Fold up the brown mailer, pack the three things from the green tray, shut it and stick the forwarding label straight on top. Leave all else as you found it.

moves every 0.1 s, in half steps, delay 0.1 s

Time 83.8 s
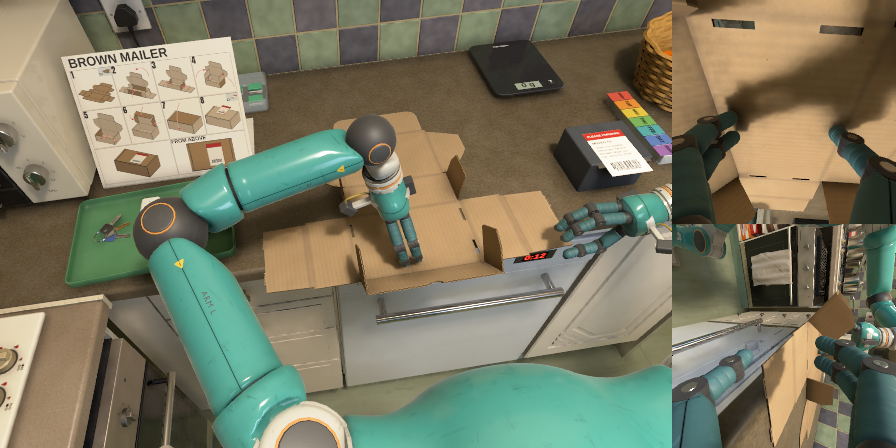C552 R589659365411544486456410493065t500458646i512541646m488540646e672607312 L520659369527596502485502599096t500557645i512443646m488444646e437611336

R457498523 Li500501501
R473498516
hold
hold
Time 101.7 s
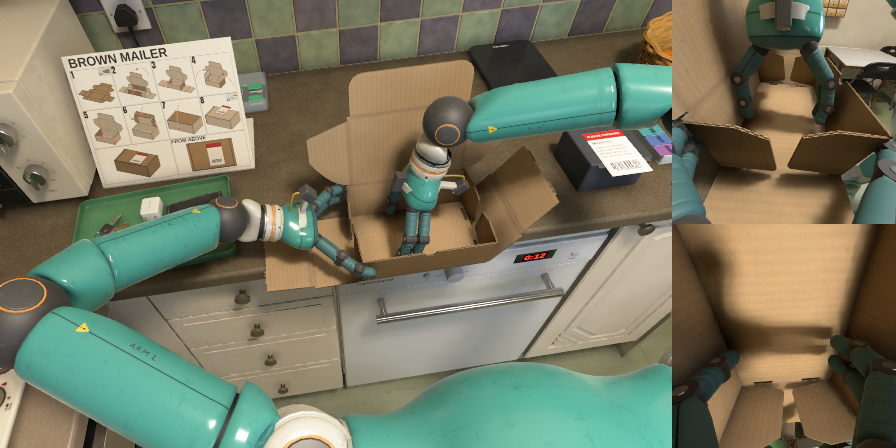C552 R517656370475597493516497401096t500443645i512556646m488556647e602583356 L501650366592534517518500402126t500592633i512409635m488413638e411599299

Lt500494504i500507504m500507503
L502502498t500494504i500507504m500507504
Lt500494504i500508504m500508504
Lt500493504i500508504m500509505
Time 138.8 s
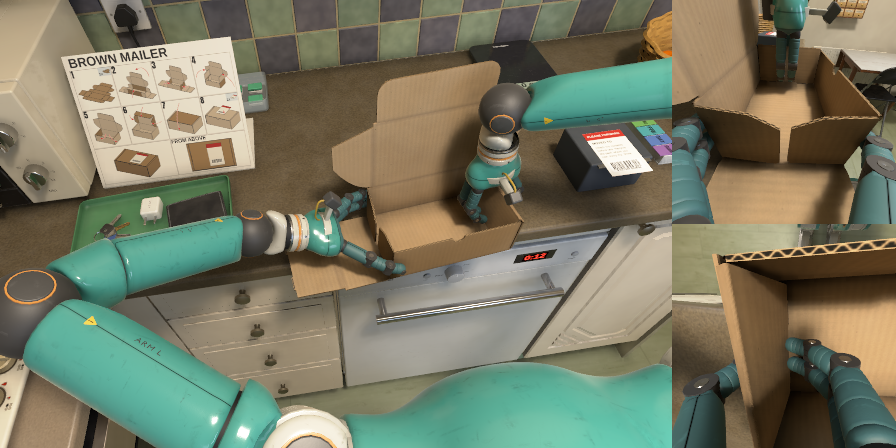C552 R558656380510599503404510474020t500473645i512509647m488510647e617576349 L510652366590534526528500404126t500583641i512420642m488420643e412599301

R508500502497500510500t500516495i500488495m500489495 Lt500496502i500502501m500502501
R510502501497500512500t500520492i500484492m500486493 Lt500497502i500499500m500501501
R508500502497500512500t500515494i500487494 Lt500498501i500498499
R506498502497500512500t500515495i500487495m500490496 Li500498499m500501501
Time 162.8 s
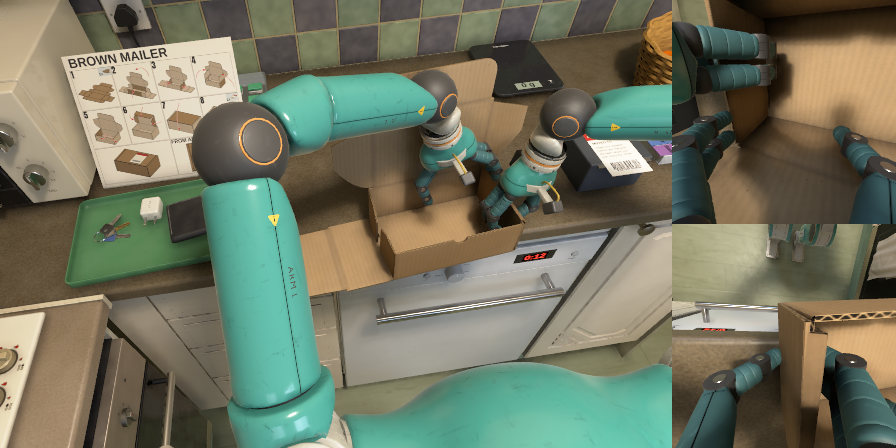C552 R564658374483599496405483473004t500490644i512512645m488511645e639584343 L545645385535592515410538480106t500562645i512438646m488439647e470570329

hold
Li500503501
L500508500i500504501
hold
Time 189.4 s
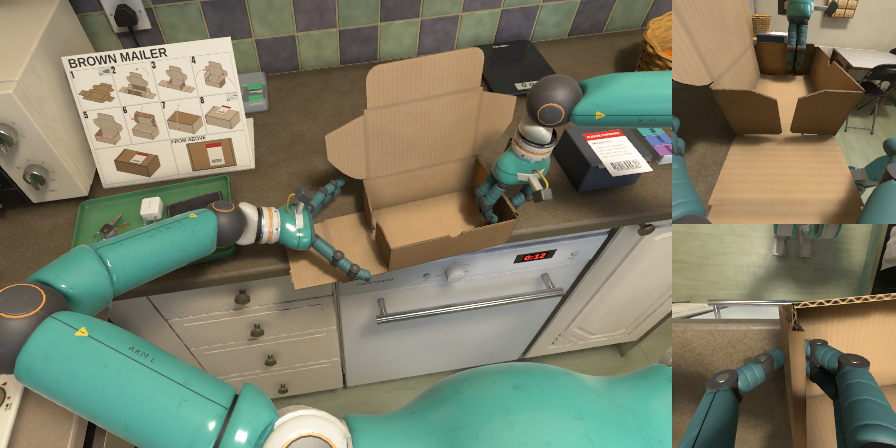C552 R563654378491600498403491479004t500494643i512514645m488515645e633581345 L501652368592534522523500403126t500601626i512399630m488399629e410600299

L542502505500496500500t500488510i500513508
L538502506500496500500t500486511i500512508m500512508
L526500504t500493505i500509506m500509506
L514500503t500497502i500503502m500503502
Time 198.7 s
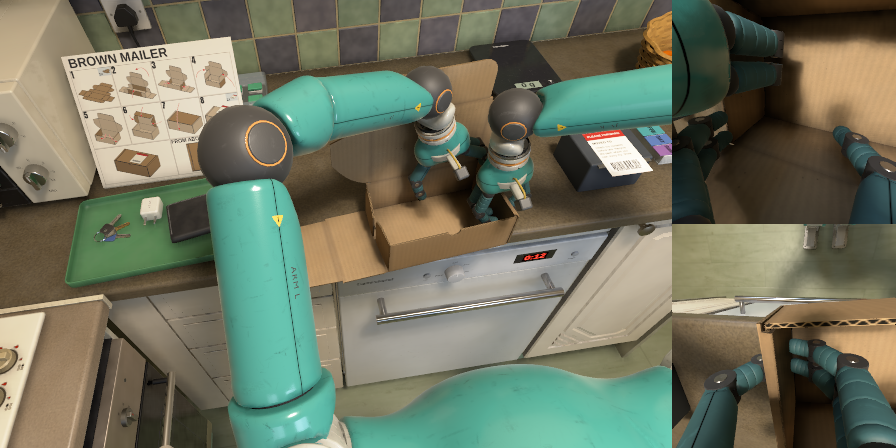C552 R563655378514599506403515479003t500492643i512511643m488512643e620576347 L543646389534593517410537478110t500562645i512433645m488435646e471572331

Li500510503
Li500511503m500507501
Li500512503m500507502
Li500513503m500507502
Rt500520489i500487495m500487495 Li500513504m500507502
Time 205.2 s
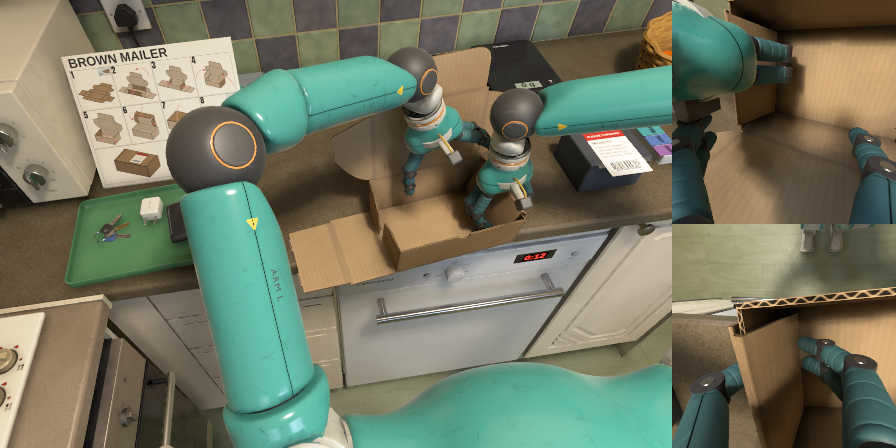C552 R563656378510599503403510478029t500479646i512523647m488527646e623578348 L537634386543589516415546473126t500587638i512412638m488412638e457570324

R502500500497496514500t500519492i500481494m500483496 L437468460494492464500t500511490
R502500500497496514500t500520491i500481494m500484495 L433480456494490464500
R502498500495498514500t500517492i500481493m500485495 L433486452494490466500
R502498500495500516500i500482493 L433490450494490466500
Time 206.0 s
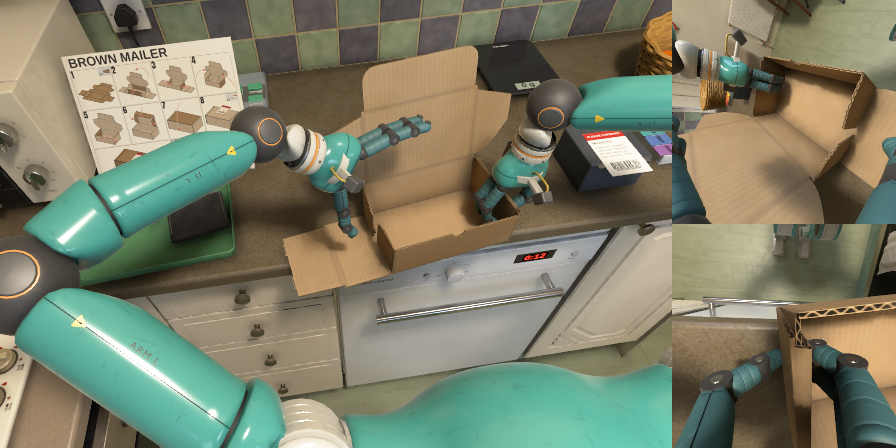C552 R563656378486599496404485475005t500492641i512513646m488515645e636584345 L509625366580557520454579458126t500602626i512398629m488398629e414589295

R502500500495500518500 L460510468484488475500
R502500502497500518500 L473518478479488481500
R502498502 L483524487473486486500
R502498500498500504500 L490530493469486486500
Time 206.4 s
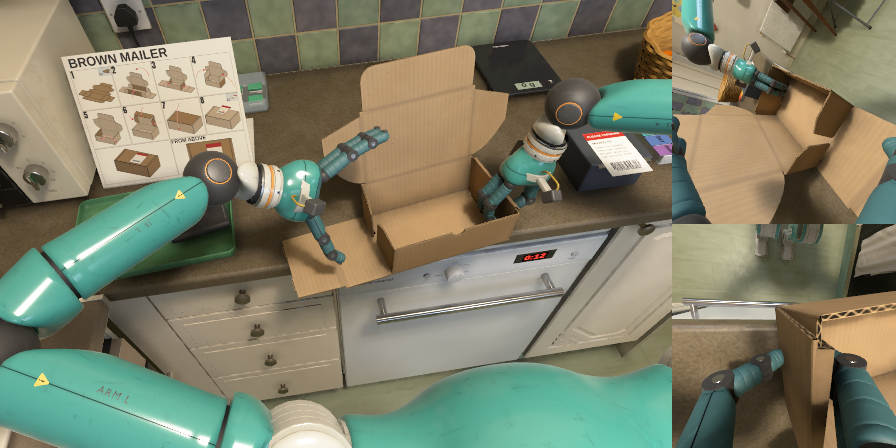C552 R563656378474596494407473476004t500493641i512513646m488515645e641587343 L501627359586545522473579445126t500602626i512398629m488398629e408597285

Rt500511496i500482492m500485493 L492534494469486486500
L494534494471486488500
L494532494471486488500
R500500500 L494532494469486488500
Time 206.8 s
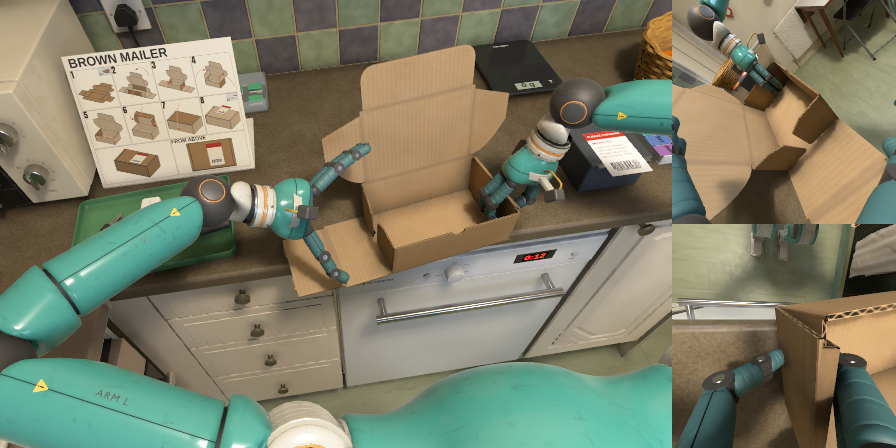C552 R563656378473596493407472476004t500493642i512513646m488515645e642587343 L500634358589541522488566426126t500602626i512398629m488398629e407599284

L494532492469486488500
L494532492471486488500
Rt500510497i500481491m500484493 L494532494471486486500
L494530494471486486500
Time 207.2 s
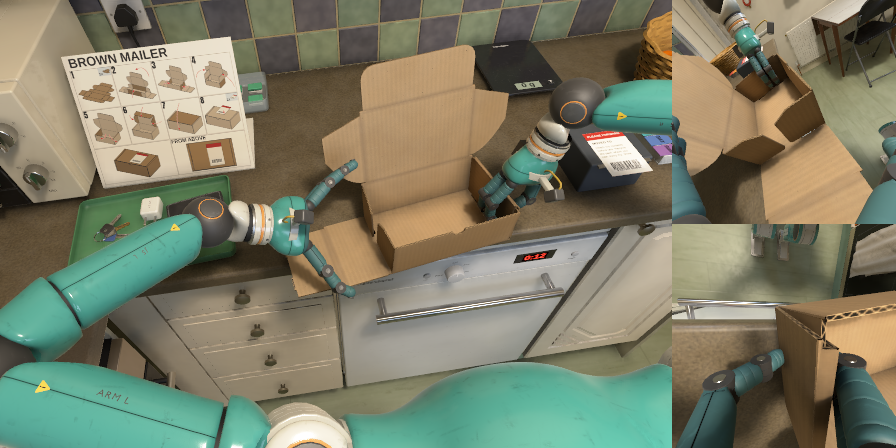C552 R563656378473596493407472476004t500493642i512513646m488515645e642587343 L498641357590537522502547412126t500602626i512398629m488398629e406602283

L496530500469486488500e502498506
L499530510469486490500
L505524524469486492500
L510524533469486492500
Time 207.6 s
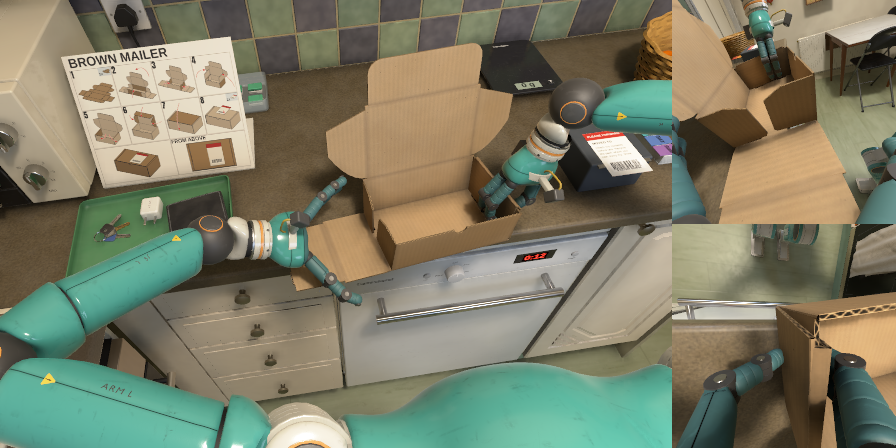C552 R563656378473596493407472476004t500493643i512513646m488514645e642587343 L498647358591534524516524404126t500602626i512398629m488398629e407601287

L514520539469486492500
L512520539469488492500
L507512524482492495500
hold
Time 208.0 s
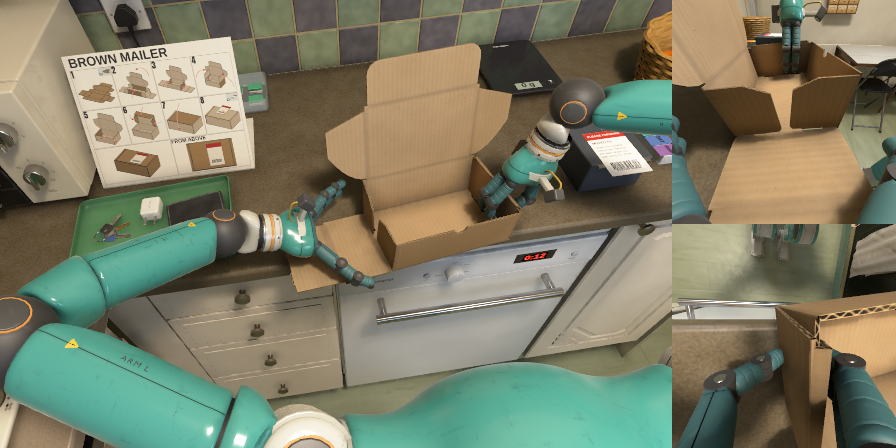C552 R563656378473596493407472476004t500493643i512513646m488514645e642587343 L501652366591534524525500403126t500602626i512398629m488398629e410600296

hold
L500500500
hold
hold
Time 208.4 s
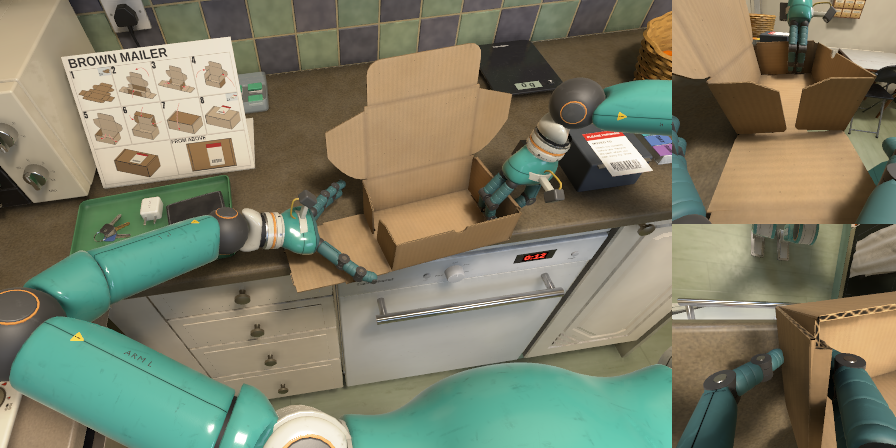C552 R563656378473596493407472476004t500493643i512513646m488514645e642587343 L501652366591534525526500404126t500602626i512398629m488398629e410600296

Rt500509496i500481490m500484492 L516498501t500492507i500510505m500509505
L532494502t500488510i500513508m500513508
L536494506t500488510i500513508m500512507
L532494506t500489508m500511507
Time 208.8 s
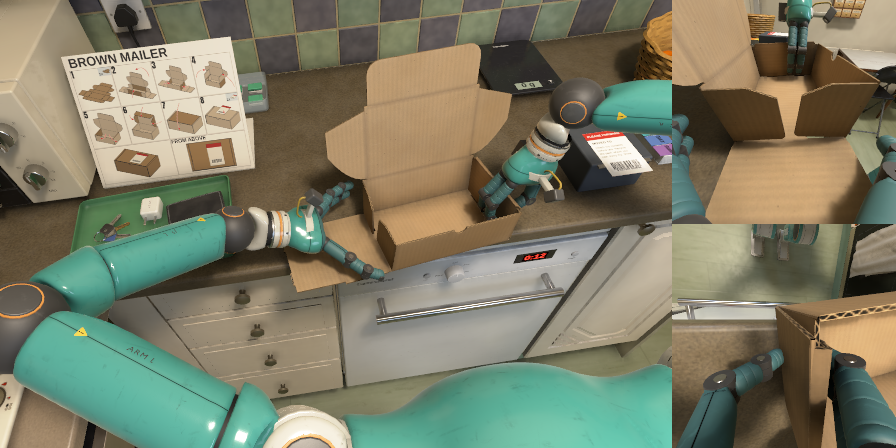C552 R563656378473596493407472476004t500493642i512513646m488514645e642587343 L505651367591534525526500403126t500593633i512408635m488408635e411599300

L522498503t500494504i500506504m500505503
L512498503t500499501i500503502
L508500502t500496503i500505503m500504502
L506500502t500484508i500514507m500513506
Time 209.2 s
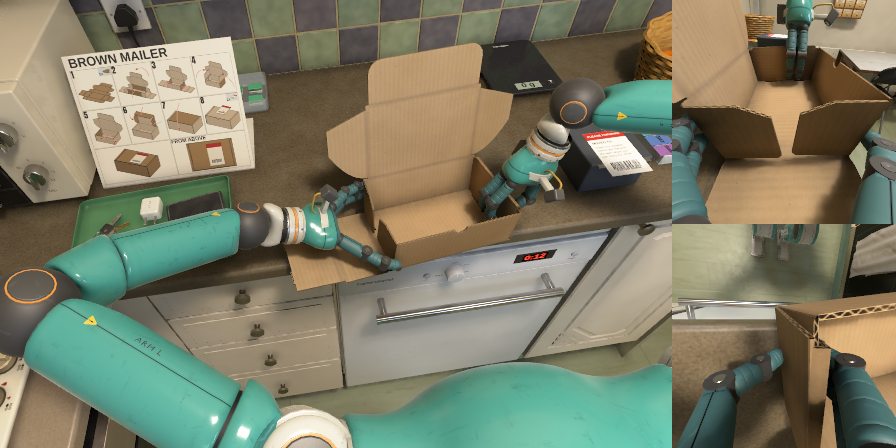C552 R563656378473596493407472476004t500492642i512512646m488514645e642587343 L509650368591534525526500404126t500588637i512412638m488414639e412599302

Lt500471510i500523509m500522508
Lt500471510i500524509m500520507
Li500524510
L502500502i500523509
L502504504
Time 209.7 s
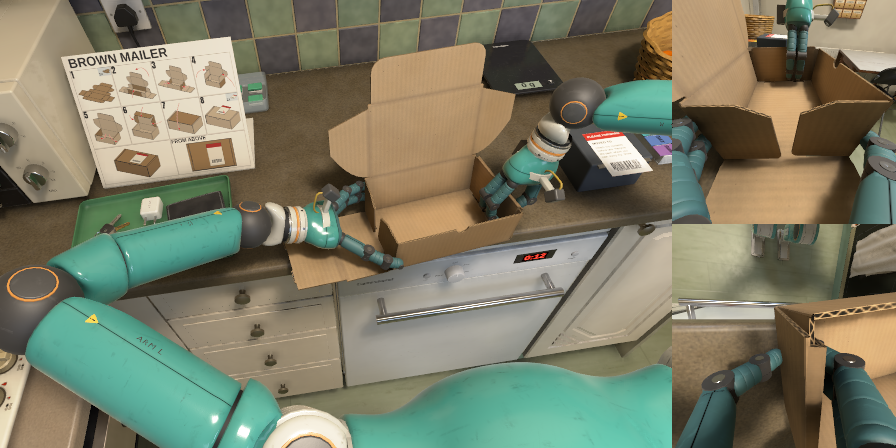C552 R563656378473596493407472476004t500491643i512511646m488513645e642588343 L510650368591534525526500403126t500585639i512414639m488420642e412599302

L502508504t500475509i500521509m500516506
L500510506t500478508i500519508m500514505
L500510506t500480508i500517508m500511505
Lt500482508i500515507m500509504
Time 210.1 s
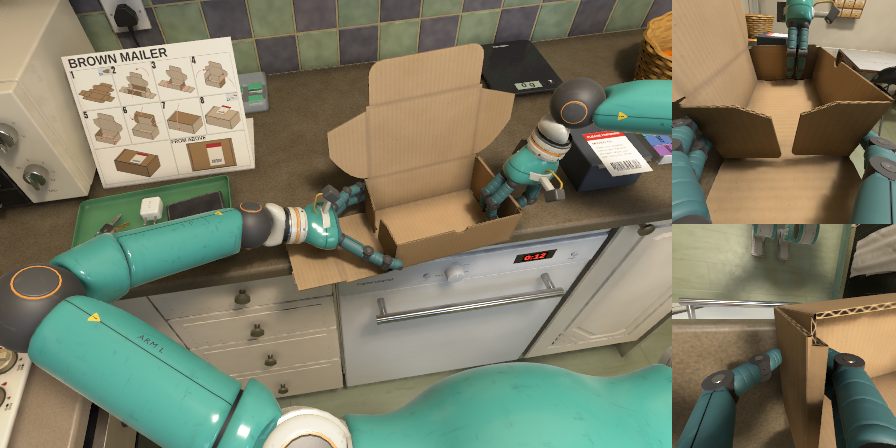C552 R563656378473596493407473476004t500491643i512511645m488512645e642588343 L510652369591534524526500403126t500586639i512414639m488420642e413600303

L502502502t500483507i500514506m500508503
Lt500485507i500513506m500507503
Lt500486507i500511506m500506503
Lt500480508i500515507m500510504
L504500502t500469510i500524509m500519506
L504502502t500468511i500526510m500520507
L504502504t500467511i500526510m500521507
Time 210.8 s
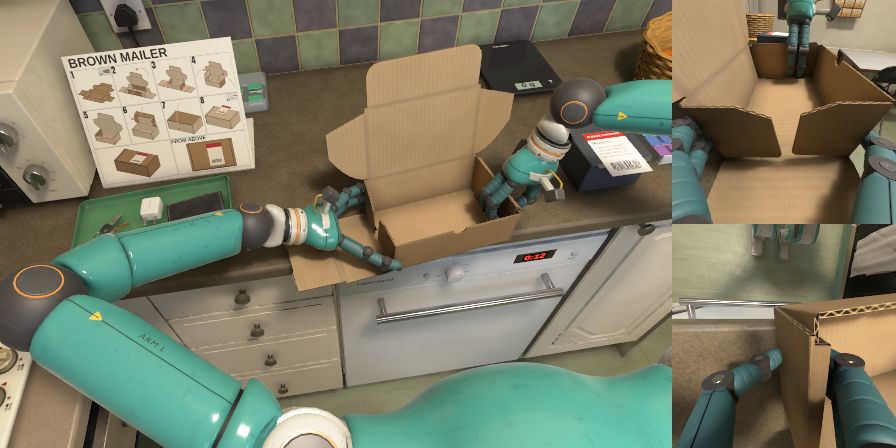C552 R563656378474596493407473476004t500490643i512511645m488512644e642587343 L510653369591534524526500403126t500586639i512414639m488420642e413600304

L506502504
Lt500466509i500524508m500525507
L504504504t500468510i500522509m500523508
L504506504t500476509i500515507m500517507
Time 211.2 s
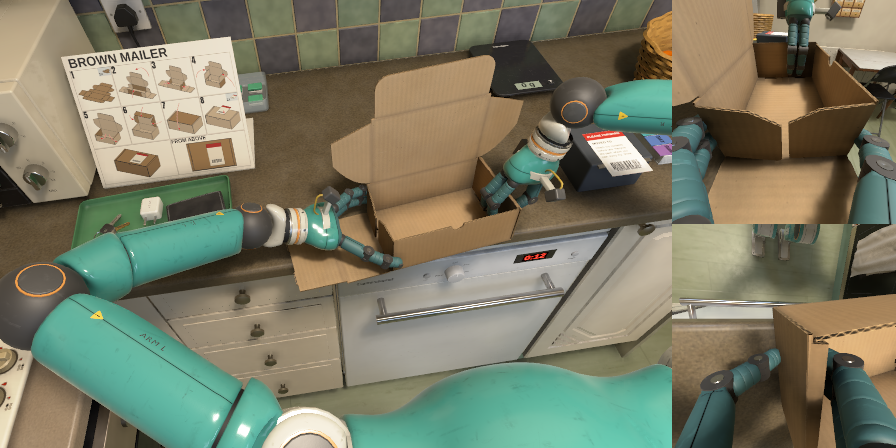C552 R564656379474596493407473476004t500489643i512510645m488511644e642587343 L510653369591534524525501403126t500580642i512422643m488424644e413600304

Lt500483507i500509505m500511505
L506506502t500486506i500507504m500508504
Lt500489505i500506503m500507503
Lt500490504i500505502m500506502
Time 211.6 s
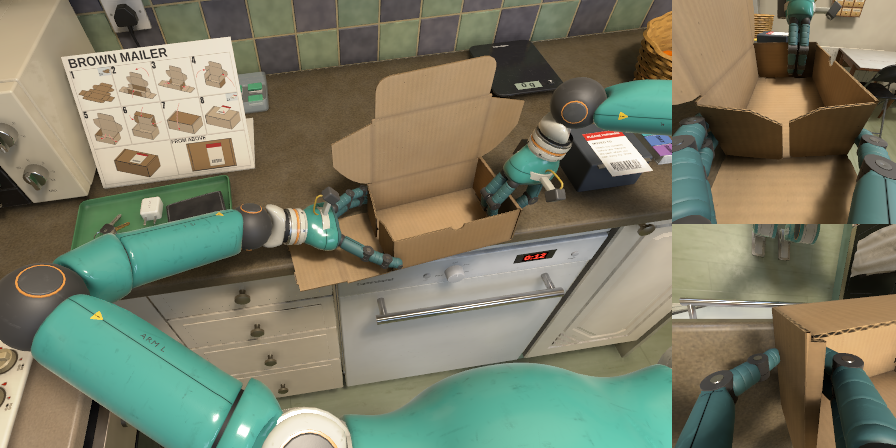C552 R564656378474596493407473476004t500489644i512509645m488510644e642588343 L510653369591534524525501403126t500582642i512420644m488423645e413601304

Lt500491504i500504502m500505502
Lt500492504m500504502
Lm500504502
Rt500517493i500483490m500486492 Lt500493504i500504502m500504502
R498502498497500510500t500520491i500481489m500484491
R500504500495500520500i500480489 L502502502t500493503
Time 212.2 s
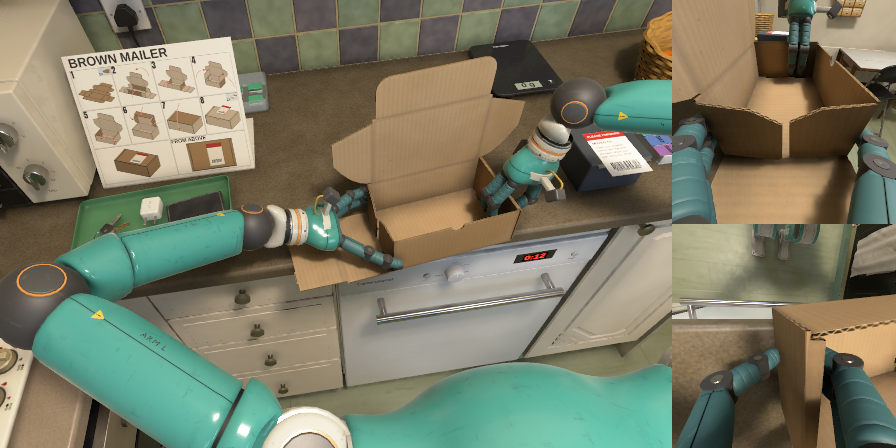C552 R564656378473596493407472476004t500489644i512509645m488510644e643588343 L510653369591534524526501403126t500583642i512420644m488422645e413601304

R500508500493500524500 L502502502
R500510500493500522500m500483490 Lt500494503
R500510500495500516500 L500502500m500504502
R498512500t500518492i500478487m500482490
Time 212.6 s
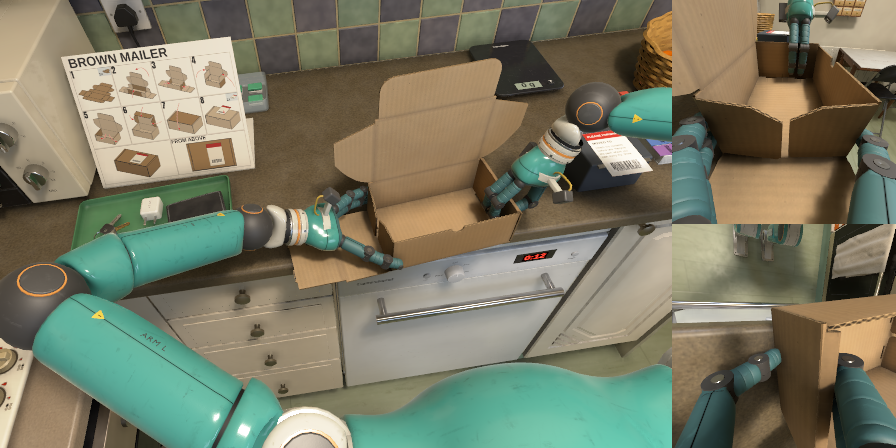C552 R564657378459591490412458478004t500490643i512511646m488512644e648593341 L510654369591534524526501403126t500582642i512420644m488422645e413601304

R496512500
R496516498
R494520498e496500504
R494524498
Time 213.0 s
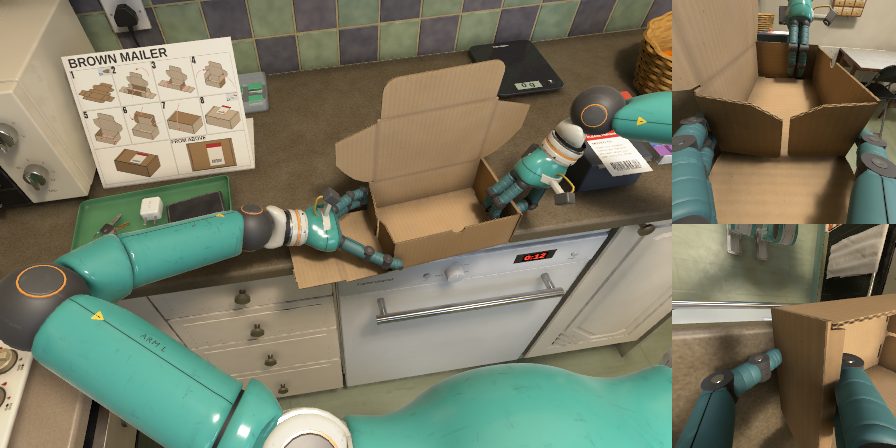C552 R564658379457590490413456477004t500491643i512511645m488512644e648593341 L510654369591534525526501403126t500582642i512420644m488421645e413601304

R494528498t500523487i500481490m500484493
R494532498
hold
hold
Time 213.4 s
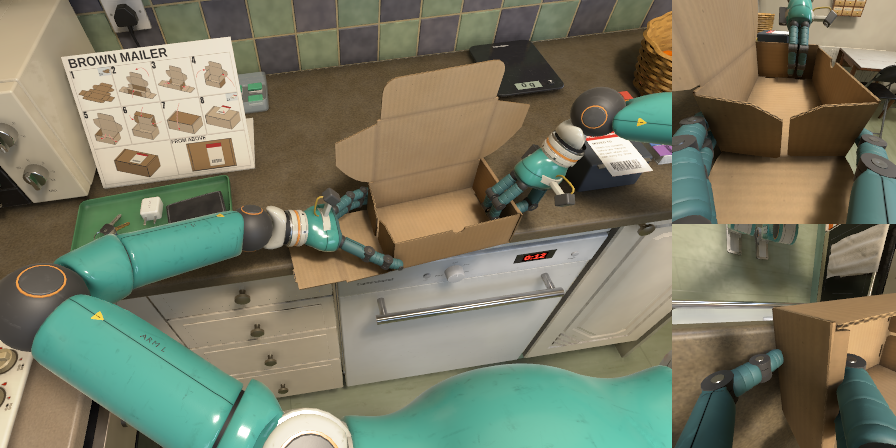C552 R564658379457590490413456477003t500493641i512512645m488513644e648593341 L510654369591534525526501403126t500582642i512420644m488421645e413601304

hold
hold
L502504504
L502506504
R492532498 L502508504
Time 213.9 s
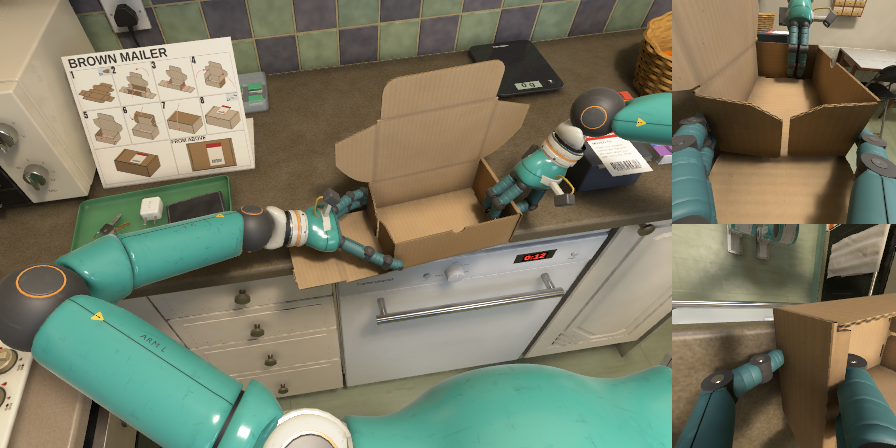C552 R564658379458590490413457477003t500493641i512512645m488513644e648593341 L510654369591534525526501403126t500582642i512420644m488421645e413601304

R492534498 L502508504
R494536498 L502510504
R494538498t500520490i500480491 L504510504
R494540498
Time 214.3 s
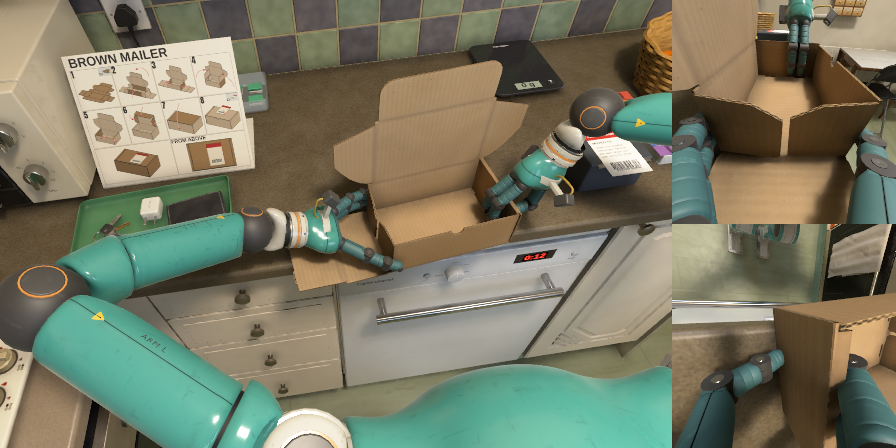C552 R564658379458590491413457477003t500493641i512513645m488513644e648592341 L510655369591534525526501403126t500582642i512420644m488421645e413602305

R496542498
R500502504500500500500 L500502506
hold
L500500504
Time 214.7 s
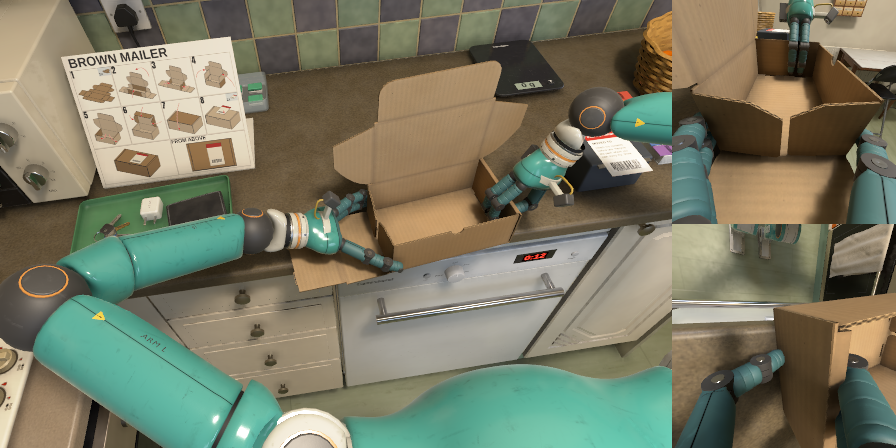C552 R564658379461592491411460477004t500493641i512513645m488514645e647592341 L509656369591534525526500403126t500582642i512420644m488421645e413602305

hold
R500506500
R498506500498500502500
R498508500502500494500
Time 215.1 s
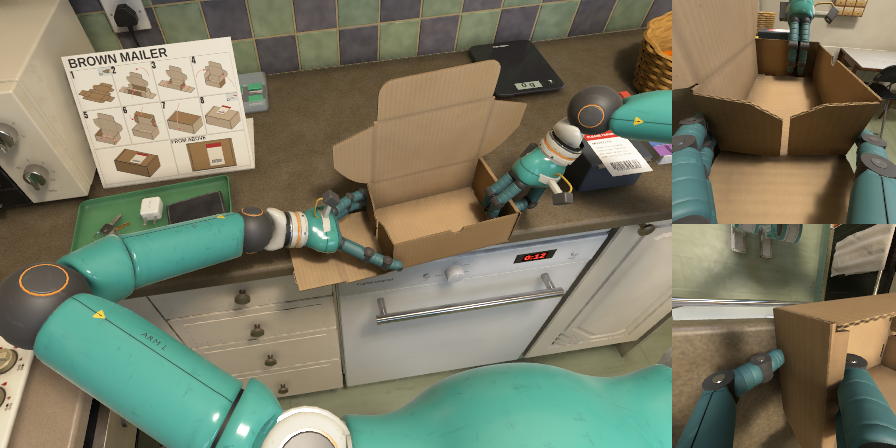C552 R564658379460591491412459477004t500493641i512513645m488514645e647592341 L509655369591534525526500404126t500582642i512420644m488421645e413602305

R498512498505500484500
R496514498505500478500
R496518498505500476500
R496518498505498476500
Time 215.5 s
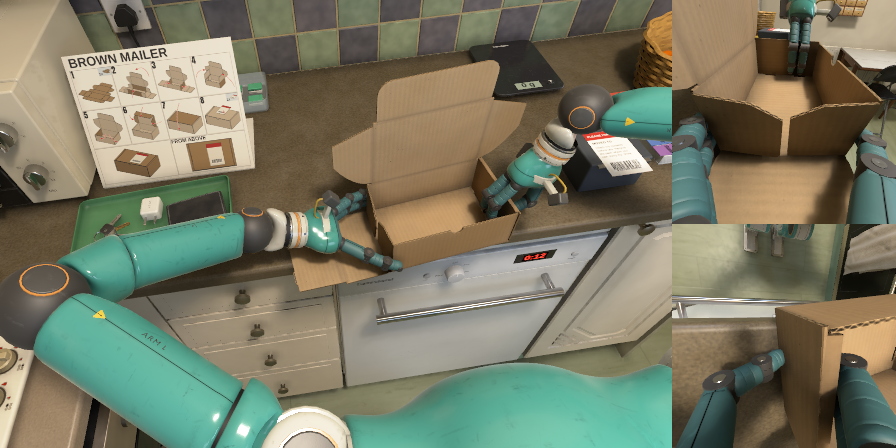C552 R564658379472596495407472476003t500493641i512513645m488514644e642588344 L509655369591534525526500404126t500582642i512419644m488421645e413602305

R498516498505498476500
R498516498506500474500
R498516498507500476500 L498500500
R498518498503500484500 L486498497
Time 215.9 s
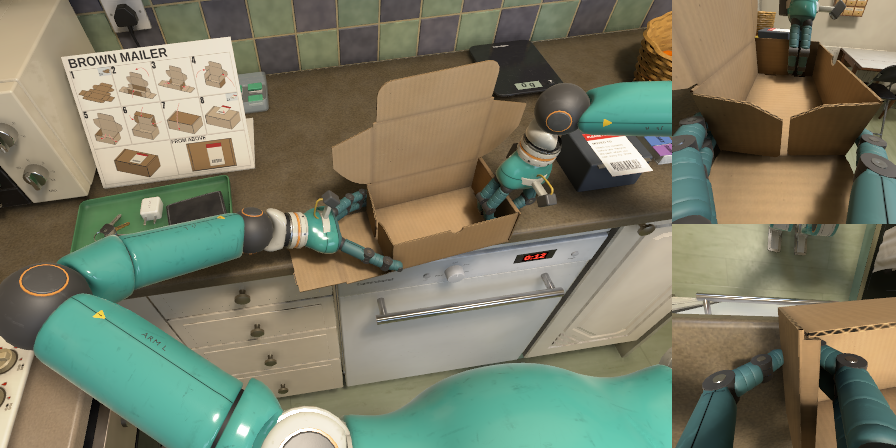C552 R564658379489599500404490475003t500493642i512512645m488513644e634583346 L509655369591534525526500404126t500582642i512420644m488421645e413602305

R500518500 L469496492
L459494488
L461494490i500503501m500502500
L478498495t500505497i500496497m500494496
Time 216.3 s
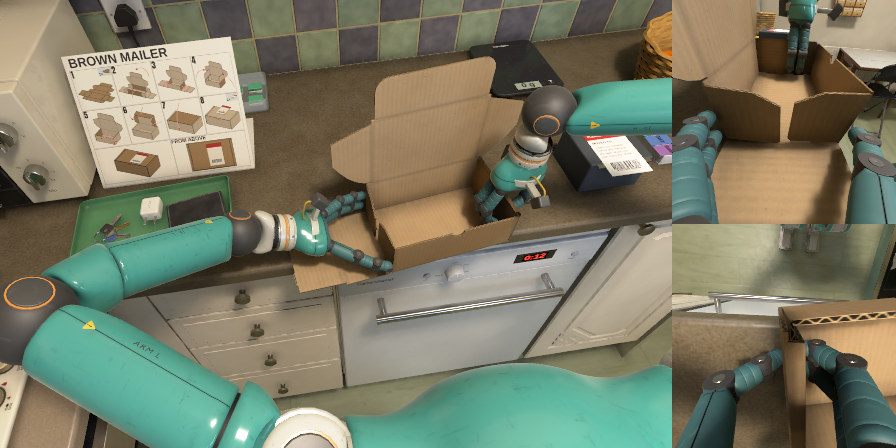C552 R564658379493600502404494474003t500492642i512512644m488513644e633583346 L503654367591534525526500404126t500577645i512423645m488425647e410601298

L494500500
hold
Li500498499
hold
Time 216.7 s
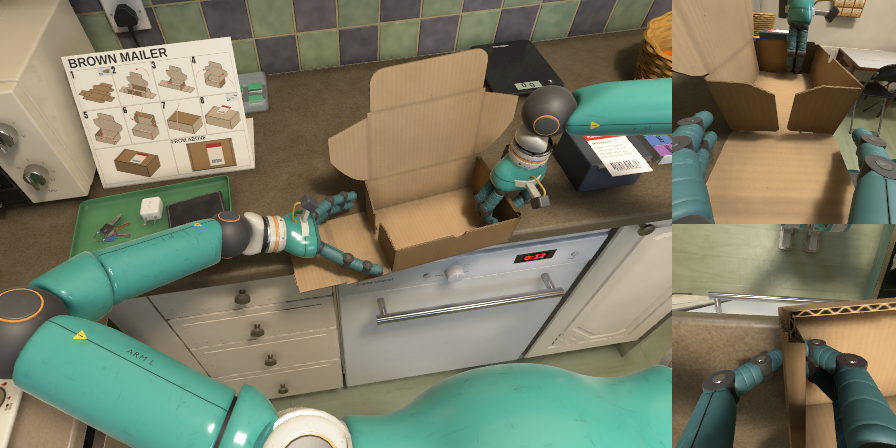C552 R564658379493600502404494475003t500492642i512512644m488513644e633583346 L501654366591534525526500404126t500582641i512419642m488419643e410601297

hold
L500502504
hold
L498502504
hold
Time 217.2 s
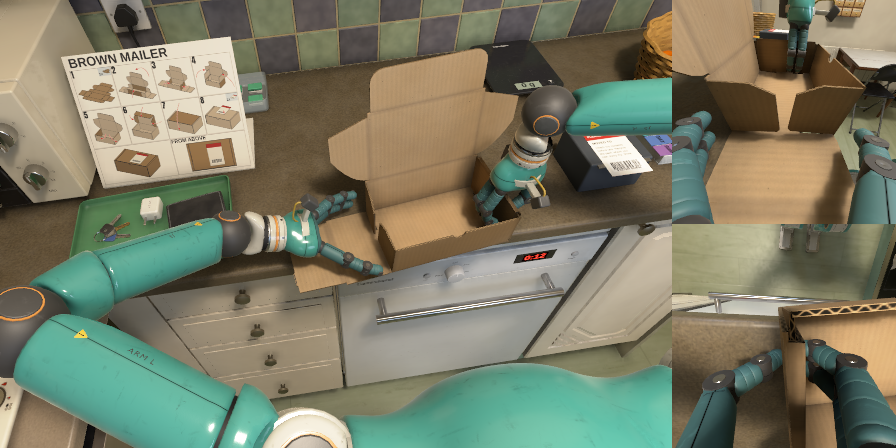C552 R564658379493600502404494474003t500492642i512512644m488513644e633583346 L501654367591534525526500404126t500582641i512419642m488419643e410601297

hold
L500500502
L504498504t500507495i500493495m500493495
L510496503500498500500t500510492i500490492m500489492
L514496505500496500500t500509493
L516494505
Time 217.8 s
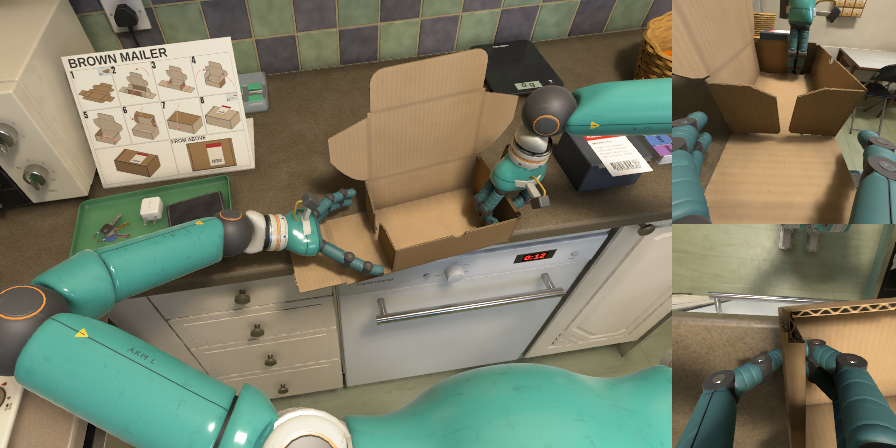C552 R564658379493600502404494474003t500492642i512512644m488513644e633583346 L502653367590534526527500404126t500589636i512412637m488412638e410601298

L520496507500498500500
L527498508
L529502510
L531502512
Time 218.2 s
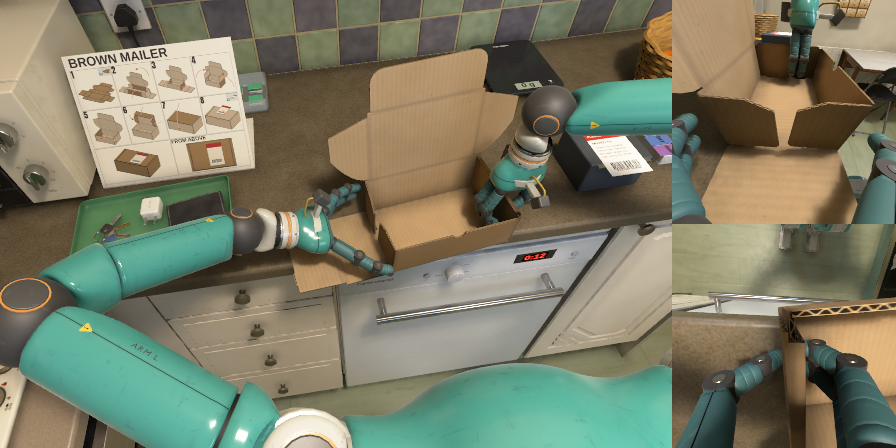C552 R564658379493600502404494475003t500492642i512512644m488513644e633583346 L508652368590534527528500404126t500593634i512410635m488408635e412600302

L525502509
L510500505
hold
hold
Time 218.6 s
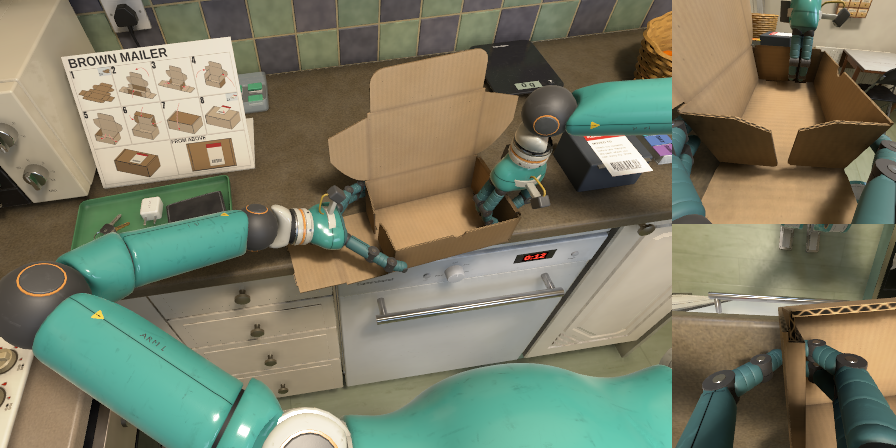C552 R564658379493600502404494474003t500492642i512512644m488513644e633583346 L512652369590534527528500404126t500593633i512410635m488408635e413600305

Lt500493506i500507506m500508506
Lt500499501i500500501m500501501
Lt500497502i500503502m500504502
Lt500495502i500505502m500504501
